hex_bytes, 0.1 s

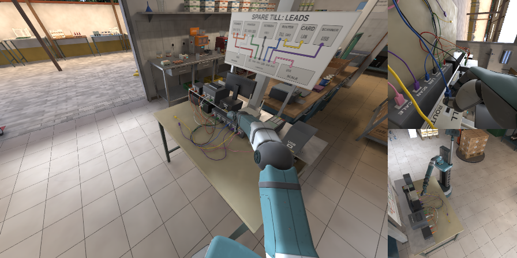R 306 575 750, 58 65 49, -65 0 76, 0, tips 17 35 124, 16 60 125, 6 40 69. Base. Head 32 42. Camera 766, 0 67 74, 100 0 0

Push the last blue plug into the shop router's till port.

7D67FE837800800800FFF800800800800800800800800800800800800800800
